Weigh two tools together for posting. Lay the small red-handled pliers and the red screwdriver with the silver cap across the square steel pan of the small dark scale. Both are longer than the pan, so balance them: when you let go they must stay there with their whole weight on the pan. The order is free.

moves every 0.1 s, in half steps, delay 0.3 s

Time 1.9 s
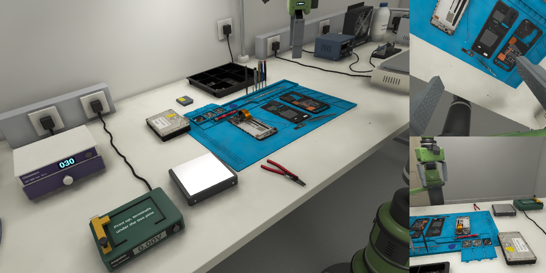C533 R555557434500600500520500598104

hold
R498500490500502500500
R494500470500506500492
R486500442500512500500
R479500415500518500494
R474500394500522500500
R474500386500522500494
R473500382498524501500
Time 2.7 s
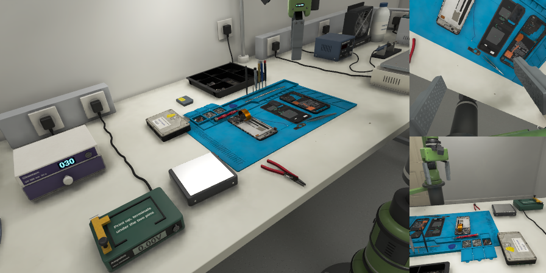C533 R553557427500600500525500597094

R473500382498524501495
R472500380498524501500
R471500383497524500494
R473514389497524500500
R475536395498524501494
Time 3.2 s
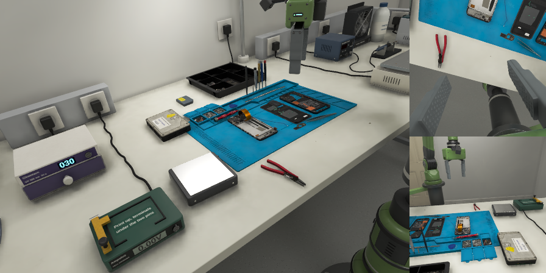C533 R547557399500600501543499590080

R481566418500524500500
R486592442500524500495
R490610465497524500500
R493618476498524501494
R495618479498524501500
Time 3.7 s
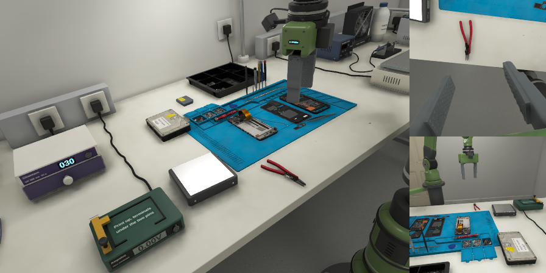C533 R541568375500600501561499579063

R497614478500524500500
R496596481500520500500
R497572485498514501500
R497544492500508503500
R498520497500504500497
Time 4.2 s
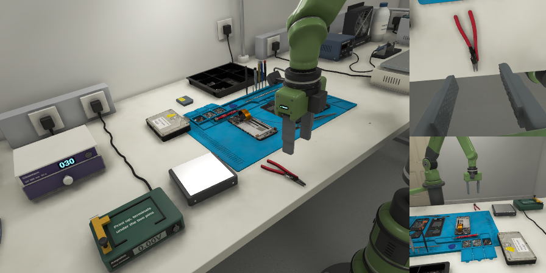C533 R540595369501600500575499566057

R499504498
R500498500500500500500
R500500500
hold
hold
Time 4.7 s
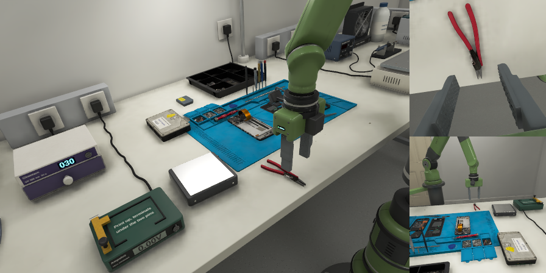C533 R539601368501600500578499563054

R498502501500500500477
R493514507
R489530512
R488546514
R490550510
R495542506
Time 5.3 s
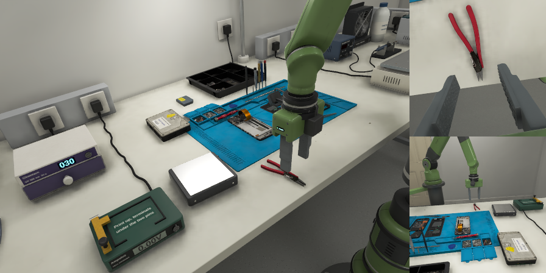C533 R538603369500600500578500563050

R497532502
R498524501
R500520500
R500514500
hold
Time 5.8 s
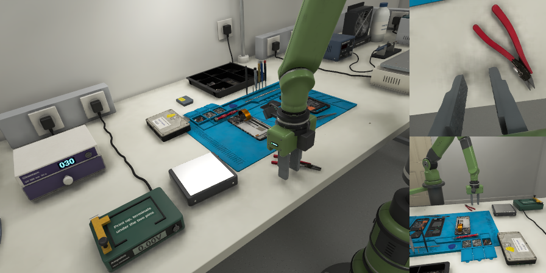C533 R537613370500600500578500563031

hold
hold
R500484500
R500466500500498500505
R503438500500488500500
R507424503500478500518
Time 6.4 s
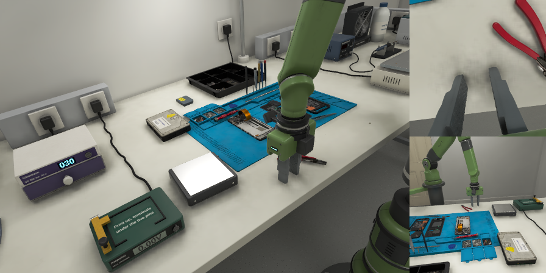C533 R537614370500600500578500563031

R523426516500468500500
R544444531500462500515
R563478544500458500500
R569504549500460500500
R561516545502466499500
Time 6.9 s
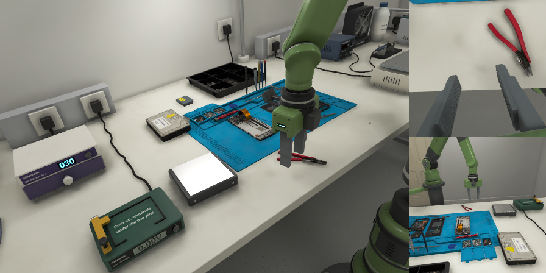C533 R540600372500600500567500574051

R547514535502474499500
R528508519500484500500
R513504508
hold
hold
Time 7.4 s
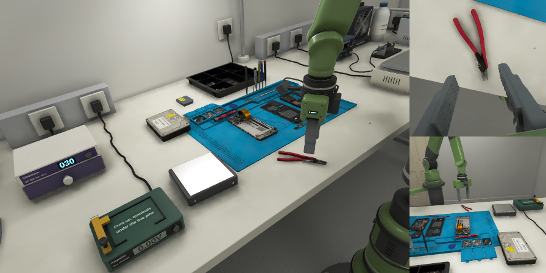C533 R553600382500600500544500590055

R492516503502500499476
R489534505
R487550506
R491552504
R494544502
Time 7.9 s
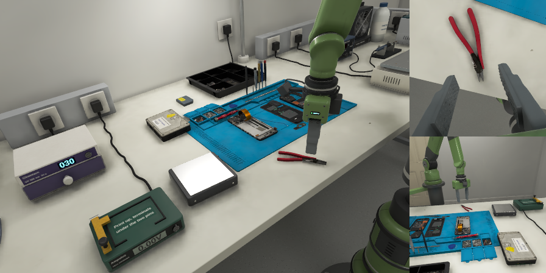C533 R553603383500600500542500591053

R498532501
R500524500
R500520500
R500512500
R500506500
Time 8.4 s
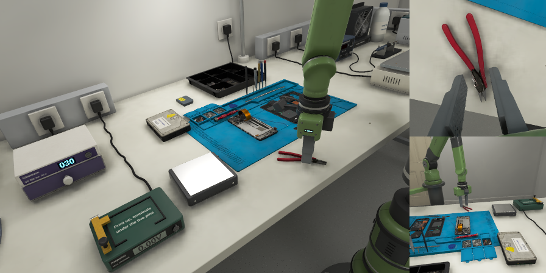C533 R552613384500600500542500591031

hold
hold
R500502500500500500487
R500502500500500500469
hold
hold
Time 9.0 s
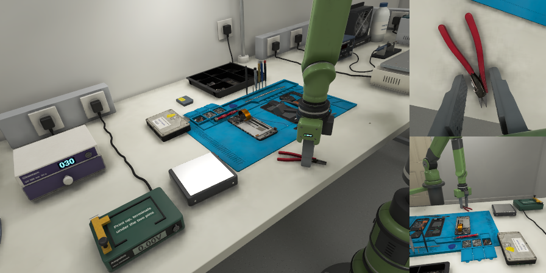C533 R552615384500600500542500591031

hold
hold
R500500500
R500498500
R500482500
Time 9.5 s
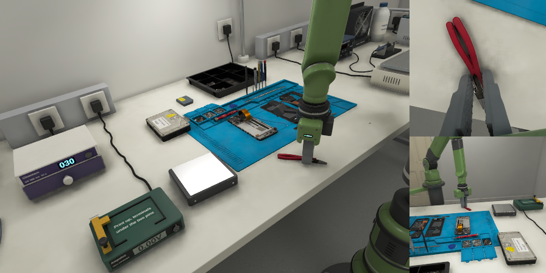C533 R552615383500600500542500591015

R500460500500498500500
R494428499500488500500
R484406499500476500500
R449412497500466500500
R413438495499460498500
R388470493499458498500
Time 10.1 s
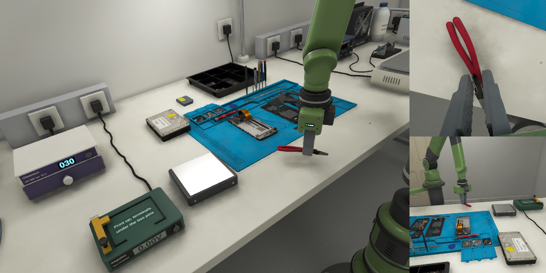C533 R551606383500600500538500592014

R378490493500458500500
R373500494501458502500
R371500493500458503500
R372500492498458501500
R372502492498458501500
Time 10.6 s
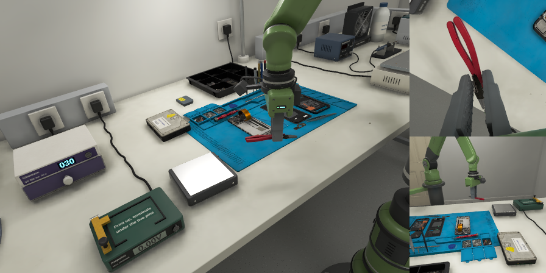C533 R525595382501600500503500600014

R375510493501458502500
R381516494500460503500
R403522495500468503500
R432522497500476503500
R464516498
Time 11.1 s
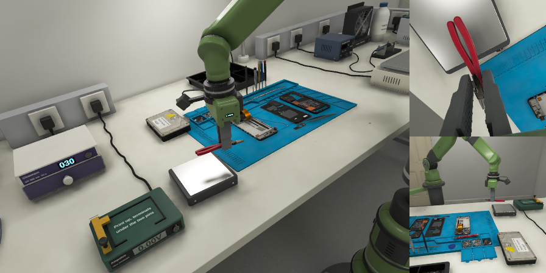C533 R499596380501600500472500596014

R484506499
hold
R500498500500500500500
hold
hold
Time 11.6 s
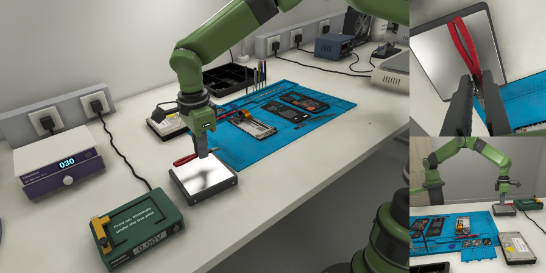C533 R487600380500600500459500591014

R498516504
R496530508
R497534507
R498526504
R498518501
R500518500500500500512
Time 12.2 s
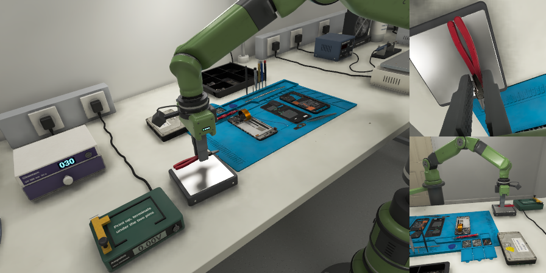C533 R486604381500600500458500591014

hold
hold
hold
hold
hold
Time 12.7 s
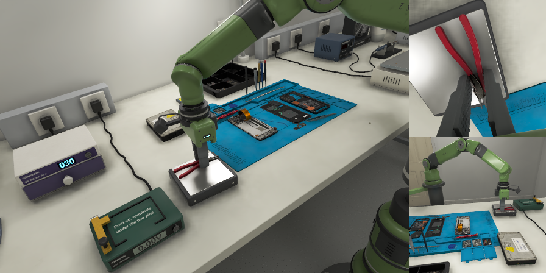C533 R486607381500600500458500591023

R500486500
R501468504
R507444520500498500503
R516434543500496500507
R526448572500494500500
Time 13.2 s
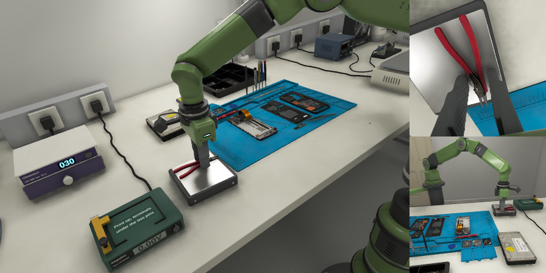C533 R486605381500600500458500591027

R535474595500492500505
R540494609500492500500
R541500610500492500504
R541500610500492500500
R541500610502492499505
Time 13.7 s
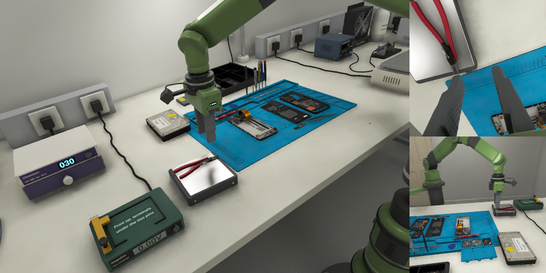C533 R492595395500600500454500589039

R541500610502492499500
R541500610502492499505
R541500610500494500500
R540502609500494500500
R539510607500494500500
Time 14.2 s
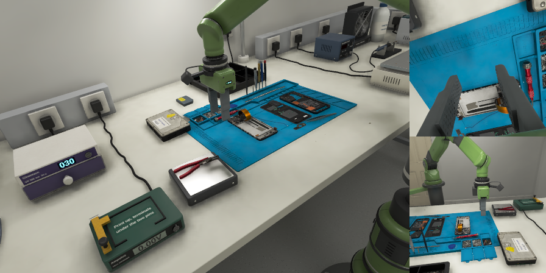C533 R501595422500600500449500586050

R537516601502492499500
R530518581502494499500
R519518555500496500503
R509512530
R504506512
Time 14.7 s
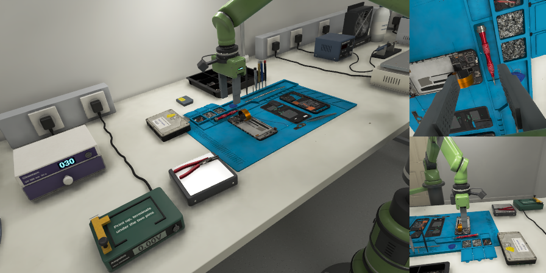C533 R511597447500600500444501583053

hold
hold
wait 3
R480506485500500500460
R459516473
R445538463
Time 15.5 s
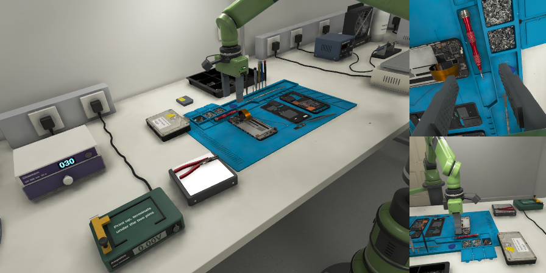C533 R513599453500600500443500582056

R448556468
R467558477
R485546489
R496532498
R500526500
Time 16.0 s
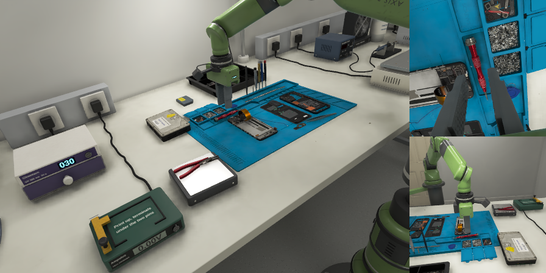C533 R504605447500600500443501582020

R500518500
hold
hold
hold
R500500500500500500496
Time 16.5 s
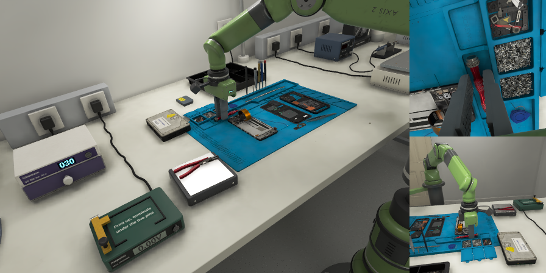C533 R502613446500600500443500582016

hold
R500502500500500500484
hold
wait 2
R500494500
R500480500
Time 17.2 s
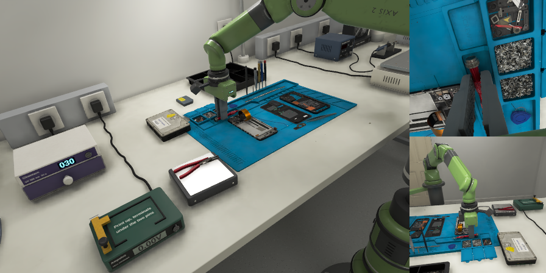C533 R502614446500600500443500582011

R500452500
R498424497502502499500
R493414476502504499500
R486426442500504500500
R481450411500504500500
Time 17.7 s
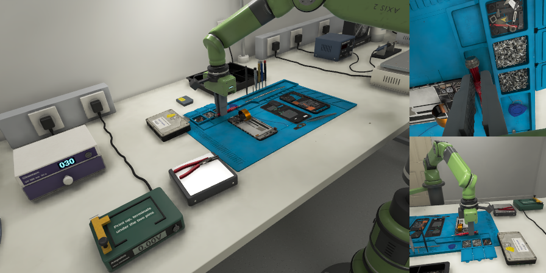C533 R502608446500600500443500582010

R478476393500504500500
R477494387500504500500
R475500385498504501500
R474500384497504500500
R474500386499504498500
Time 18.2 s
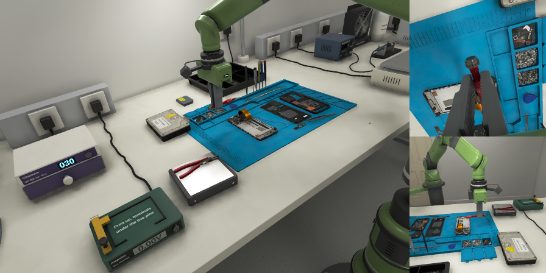C533 R498595429500600501446500584010

R474502384500504500500
R474502384500504500500
R474500384498504501500
R474500386500504500500
R474504386500504500500
